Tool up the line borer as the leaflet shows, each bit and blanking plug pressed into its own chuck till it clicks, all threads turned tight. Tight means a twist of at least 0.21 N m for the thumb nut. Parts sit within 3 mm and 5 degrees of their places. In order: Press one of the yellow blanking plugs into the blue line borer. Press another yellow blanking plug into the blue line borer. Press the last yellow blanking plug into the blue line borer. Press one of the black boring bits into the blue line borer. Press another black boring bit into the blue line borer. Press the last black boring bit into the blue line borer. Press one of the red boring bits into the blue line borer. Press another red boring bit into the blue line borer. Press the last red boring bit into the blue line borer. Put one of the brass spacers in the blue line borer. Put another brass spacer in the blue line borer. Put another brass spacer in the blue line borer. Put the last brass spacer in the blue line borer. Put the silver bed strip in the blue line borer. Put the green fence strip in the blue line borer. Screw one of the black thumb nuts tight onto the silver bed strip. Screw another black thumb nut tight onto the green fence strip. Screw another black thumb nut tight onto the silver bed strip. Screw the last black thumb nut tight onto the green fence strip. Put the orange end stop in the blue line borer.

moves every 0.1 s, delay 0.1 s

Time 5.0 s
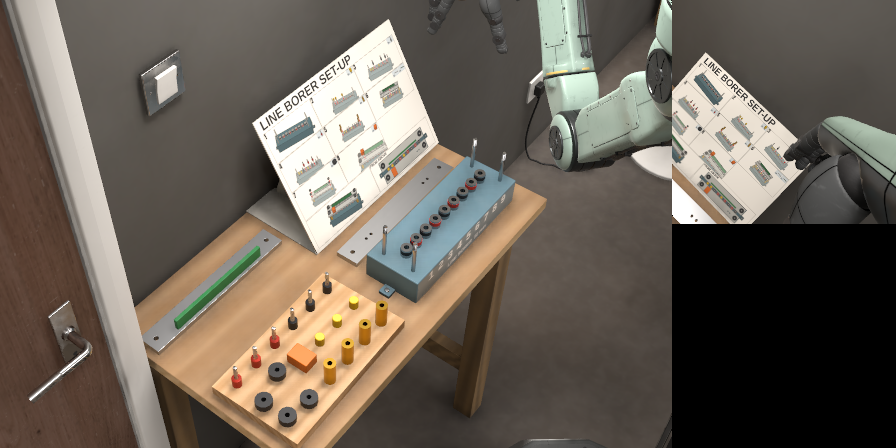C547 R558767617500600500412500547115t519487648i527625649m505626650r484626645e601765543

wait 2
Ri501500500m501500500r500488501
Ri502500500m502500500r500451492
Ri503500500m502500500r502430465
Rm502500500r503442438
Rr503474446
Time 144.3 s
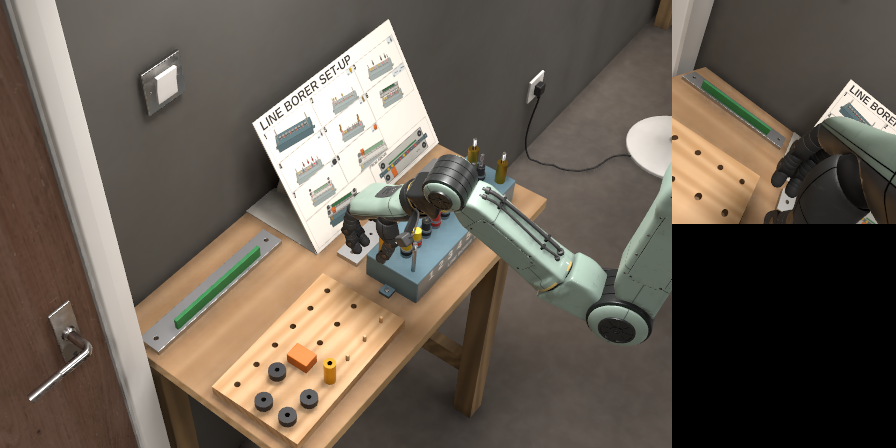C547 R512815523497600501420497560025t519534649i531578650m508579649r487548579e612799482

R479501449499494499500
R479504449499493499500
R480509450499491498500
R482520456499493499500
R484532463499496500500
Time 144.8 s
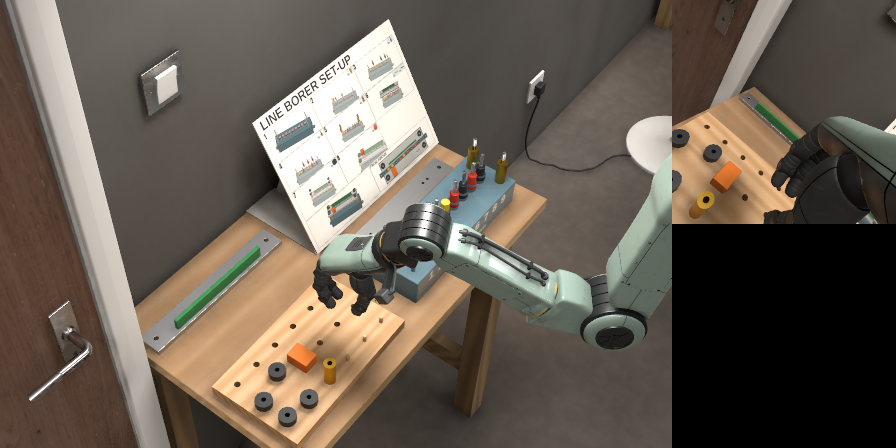C547 R502817494500600501413500549025t519534649i531578650m508579649r487548579e607798479

R489540474
R494542485
R498535494
R500524499
R501513501
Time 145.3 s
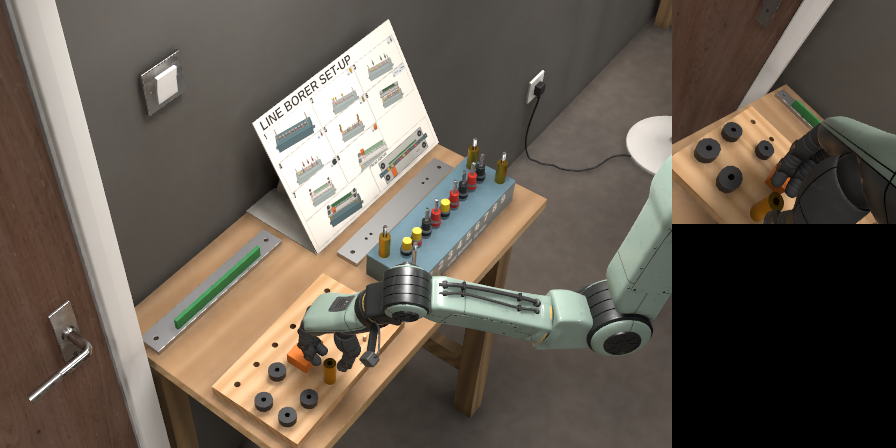C547 R496836481501600501411501546025t519534649i531578650m508579649r487548579e608799477

R500505501
hold
hold
R500501500t500501500i500499500
Rt500505500i500495500m500497500
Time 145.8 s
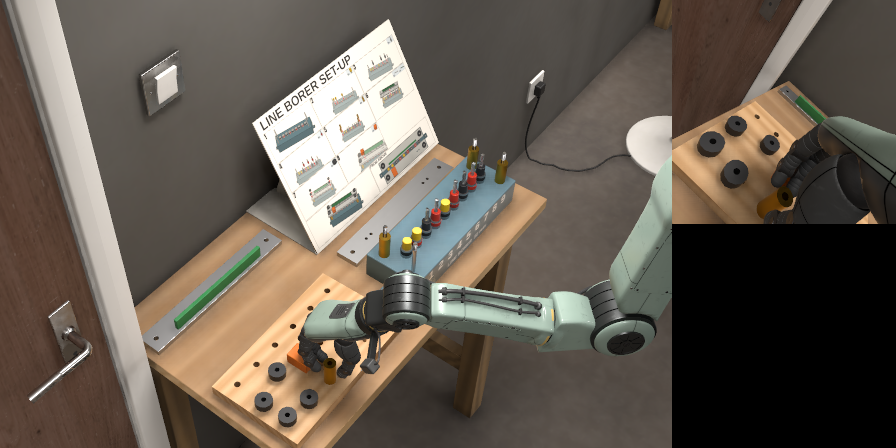C547 R496840481500600500411500546025t519534649i531578650m508579649r487548579e609799477

R500501500t500506500i500494500m500496500
Rt500505500i500494500m500496501
Rt500505500i500494500m500496501
Rt500500499i500499500m500495500
Rm500494499
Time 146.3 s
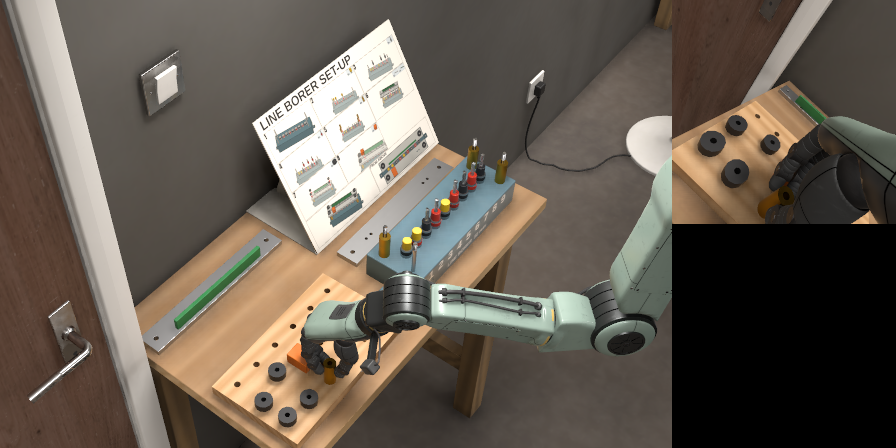C547 R496840481500600500411500546015t519539649i531572651m508573650r487548579e609799477

R500500501t500502499i499498499m500499499
Rt501508499i499494499m500499499
Rt501512498i499493498m500498499r500500497
R500499500r500500496
R500497500m500497499
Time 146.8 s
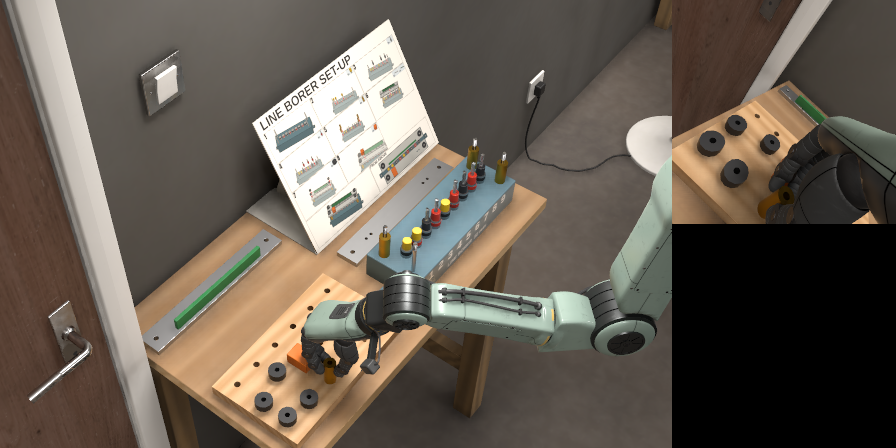C547 R496840481500600500411500546012t520540649i531571650m508571650r487548578e609799477

R499496500m500496498r500500497
R499494500r500500497
R500493500
R501491500i499494498r500501497
R501484500
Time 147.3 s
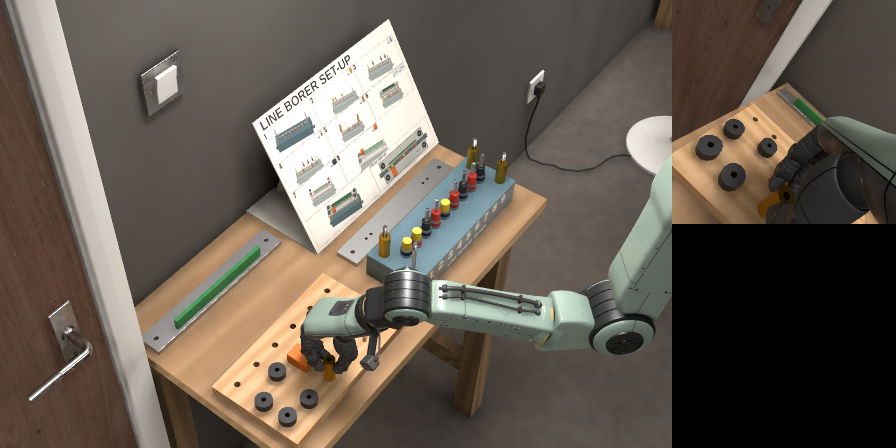C547 R496838481500600500411500546012t519540649i531571650m508571650r487549573e609799477

R501474501t500510497r500501497
R503462505t501511497i499493498m500495498r500501497
R507453511t501512496
R513453519r500501498
R519459527i498493498r500502499
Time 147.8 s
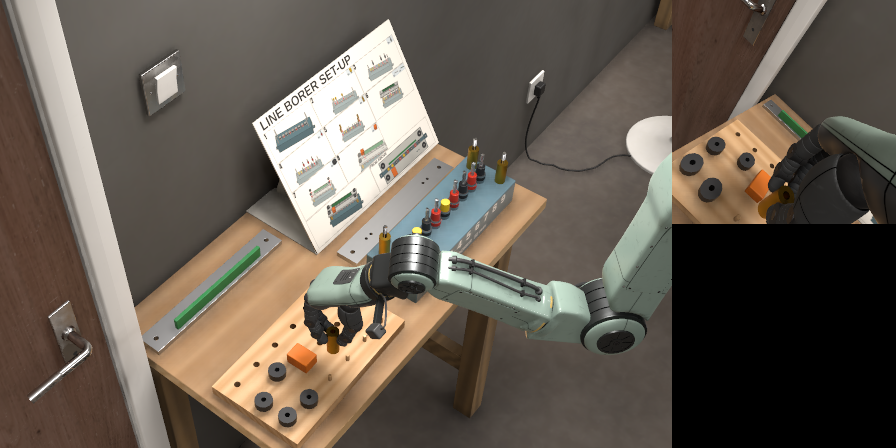C547 R499818485500600500411500546011t519541649i532570650m508571650r487550568e606798477

R525470535500498500500
R529480541500497500500
R531489543500497499500
R532495544500498499500
R532499545500498499500
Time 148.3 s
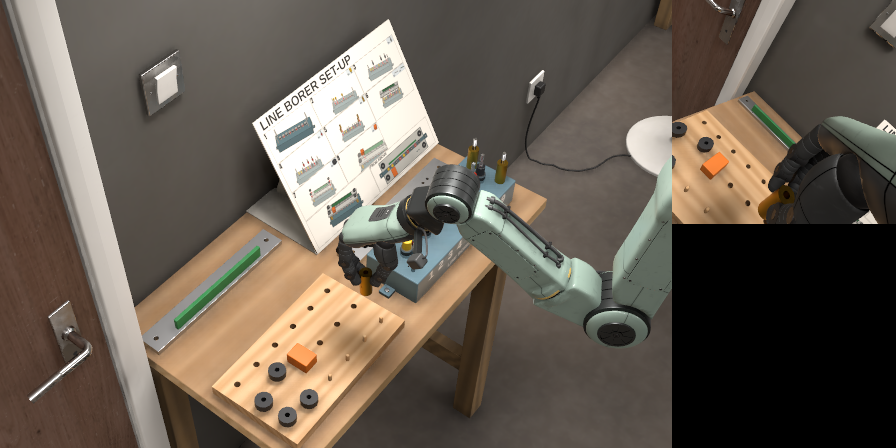C547 R513806506499600500409500542011t519541648i531571650m508571650r487552568e610799481

R532500545
R531500544501499500500
R530500542501498500500
R526501535501498499500
R519503526
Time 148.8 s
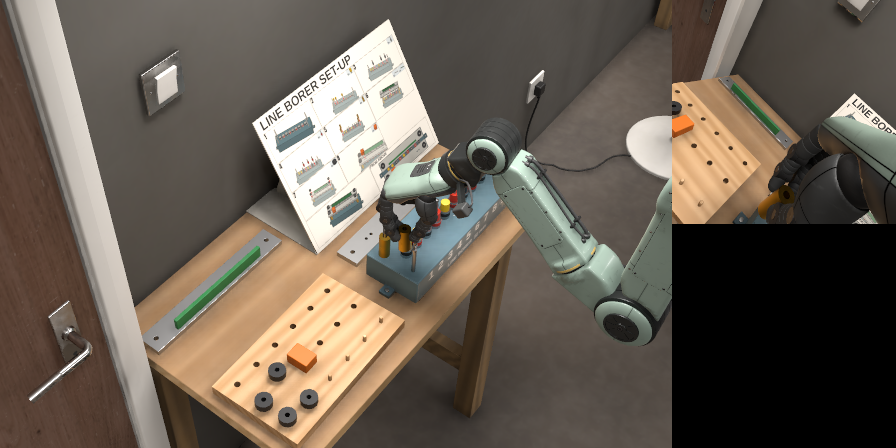C547 R530806530499600499408499539011t519541648i531571650m508571650r487552568e617799483

R510508515
R504511506
R501508501
R500502499500500500500
hold
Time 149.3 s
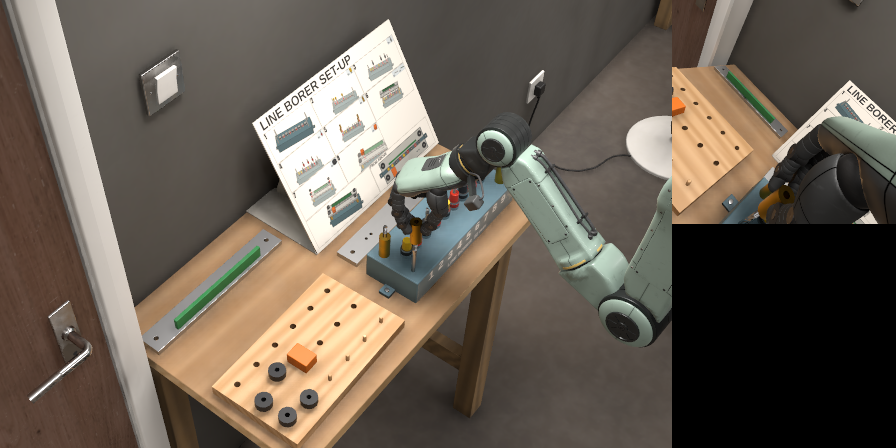C547 R534810536500600500408500539011t519541648i531571650m508571650r487552568e619800482

hold
R500500500500500502500
R501501500501500504500
R502503500
R501504500
